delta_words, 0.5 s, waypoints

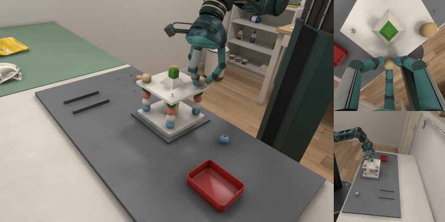R 105 272 574, 0 100 -1, 55 1 83, 25, tips 0 -22 152, 17 10 153, -17 10 153. Base. Camera 429, 3 56 83, 100 -5 0

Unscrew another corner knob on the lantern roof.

R down 1 ccw 32 close 20t500515493i481489488m519489488 B500500500
